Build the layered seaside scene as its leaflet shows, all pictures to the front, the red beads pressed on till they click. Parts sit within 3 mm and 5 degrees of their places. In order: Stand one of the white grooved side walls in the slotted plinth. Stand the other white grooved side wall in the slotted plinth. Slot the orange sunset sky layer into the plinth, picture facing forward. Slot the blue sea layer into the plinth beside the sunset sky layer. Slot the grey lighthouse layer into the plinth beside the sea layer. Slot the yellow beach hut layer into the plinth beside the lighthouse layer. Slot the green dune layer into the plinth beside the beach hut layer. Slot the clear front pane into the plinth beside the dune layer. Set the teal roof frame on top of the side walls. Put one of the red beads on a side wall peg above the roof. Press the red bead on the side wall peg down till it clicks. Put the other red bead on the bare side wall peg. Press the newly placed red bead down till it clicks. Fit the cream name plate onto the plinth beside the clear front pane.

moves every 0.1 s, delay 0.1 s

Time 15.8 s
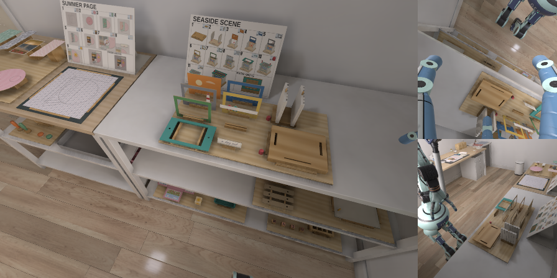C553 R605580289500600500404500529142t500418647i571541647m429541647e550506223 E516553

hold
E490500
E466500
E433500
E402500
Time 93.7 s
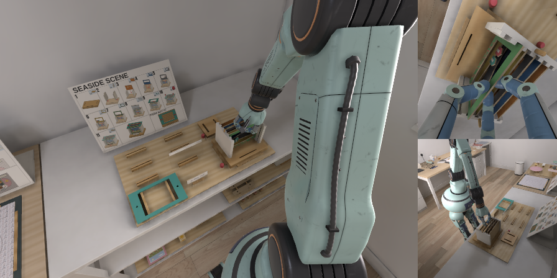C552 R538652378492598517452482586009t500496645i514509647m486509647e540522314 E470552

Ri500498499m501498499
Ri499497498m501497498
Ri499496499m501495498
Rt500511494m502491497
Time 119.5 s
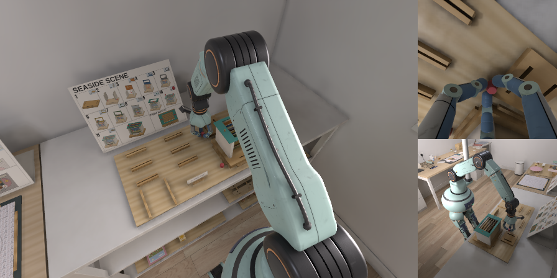C552 R493677394501600500584500554014t500492647i516508647m484509646e513553336 E470552

R491442505t500504497i492496497m508496497
R494438504t500506495i488493494m511494494
R501441501499498500500
R511448498499496500500i490495495m509495495
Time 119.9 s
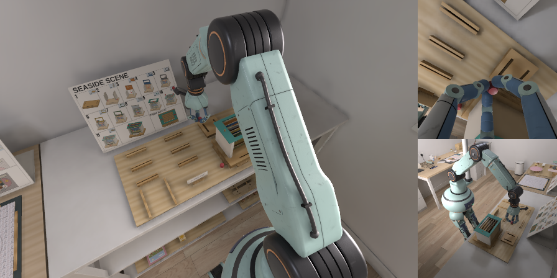C552 R490653396500600500584500554006t500496645i513507645m487507645e515541329 E470552

R528463497500491500500i494497497m505497498
R544480497500486500500t500498503i501501503m498501503
R555492497499481500500i501500503
R560498498499479500500i499500502m500500502
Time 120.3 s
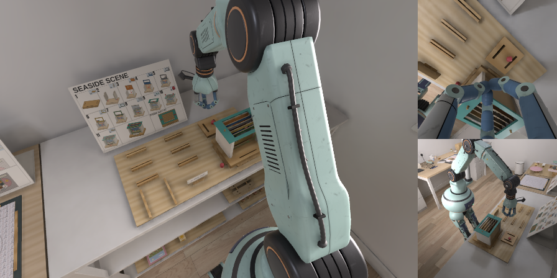C552 R501636395500600500576500565001t500497644i510506645m490506644e523531322 E470552

R563500497500478500500t500500501i496498500m502499501
R563500496500478499500i495498500m503498501
R545500497500484499500i495497499m504498500
R519500499500493499500i494497499m505497500
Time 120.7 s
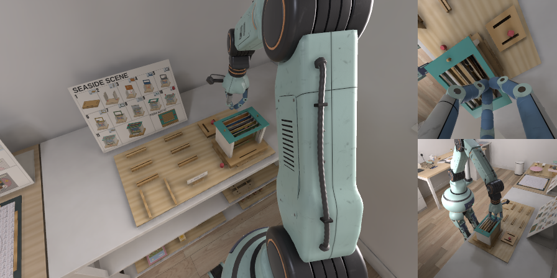C552 R528635394499600500551501586002t500495647i510505647m490506647e534527320 E470552

Rm506497500
Rt500502499i497499498m502499499
R500500501500500500500t500504498i494497497m505498497
R496501506t500500498i498499497m501500497
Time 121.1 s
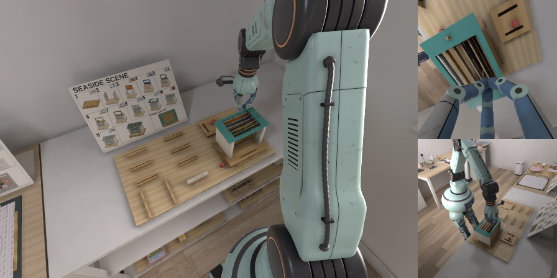C552 R533635393500600500545500589000t500494647i508504648m492505648e537526320 E470552

R489503514t500491500i505503499m495503499
R478508525501499500500t500484499i510506499m490506499
R469514533503497499500t500485500i510506500m490506500
R462523532506493498500
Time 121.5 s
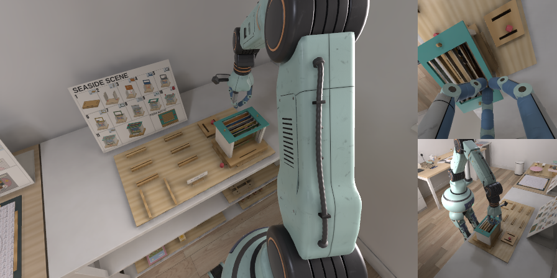C552 R528637400500600500545500589010t500487647i511506646m489507646e534531324 E470552

R458531527509489497500
R463538519511488497500i502501500
R470542512510489497500
R481542505507492498500
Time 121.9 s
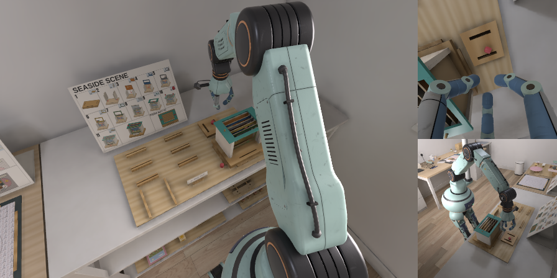C552 R512650412503599511532488594027t500478646i519510647m481511646e525542332 E470552

R490540502504495499500
R496533500
R500525499501499500500
R501513499
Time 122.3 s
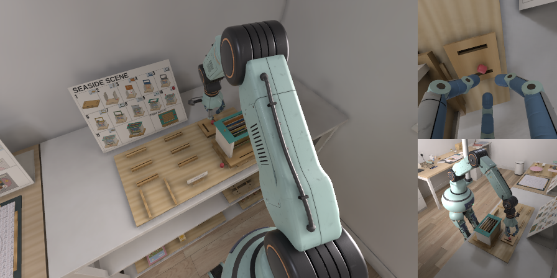C552 R507667413505598518523481595028t500478646i519511647m481511646e520550337 E470552

R501504499501500500500
hold
hold
R500506500500499500500i499500500m501499500
